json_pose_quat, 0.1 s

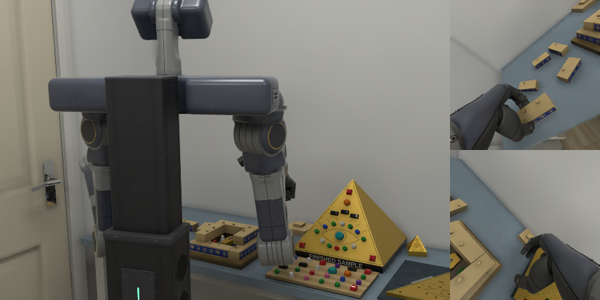R 442 -173 931, 0 0 -100, 100 -1 0, 42, tips 15 18 124, 24 75 125, 6 75 125, -10 41 66, -22 39 59. L 374 334 882, 0 1 -100, -98 19 0, 29, tips 15 -24 124, 23 -68 125, 7 -68 125, -10 -40 58, -21 -40 53. Base. Camera -1164 -520 1423, 94 30 -18, 30 -95 -2
{"right": {"position": [0.442, -0.173, 0.931], "rotation": [0.000, -0.709, -0.705, -0.002], "gripper": 0.042, "thumb": [0.015, 0.018, 0.124], "index": [0.024, 0.075, 0.125], "middle": [0.006, 0.075, 0.125], "ring": [-0.010, 0.041, 0.066], "little": [-0.022, 0.039, 0.059]}, "left": {"position": [0.374, 0.334, 0.882], "rotation": [0.003, -0.638, 0.770, 0.002], "gripper": 0.029, "thumb": [0.015, -0.024, 0.124], "index": [0.023, -0.068, 0.125], "middle": [0.007, -0.068, 0.125], "ring": [-0.010, -0.040, 0.058], "little": [-0.021, -0.040, 0.053]}, "base": [0.000, 0.000, 0.000]}

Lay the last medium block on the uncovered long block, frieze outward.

{"right": {"middle": [0.006, 0.076, 0.125], "ring": [-0.010, 0.041, 0.065], "little": [-0.021, 0.039, 0.059]}, "left": {"position": [0.378, 0.306, 0.917], "rotation": [0.003, -0.636, 0.771, 0.002], "gripper": 0.015, "thumb": [0.018, -0.049, 0.116], "index": [0.022, -0.054, 0.121], "middle": [0.006, -0.055, 0.120], "ring": [-0.010, -0.041, 0.057], "little": [-0.021, -0.041, 0.052]}}
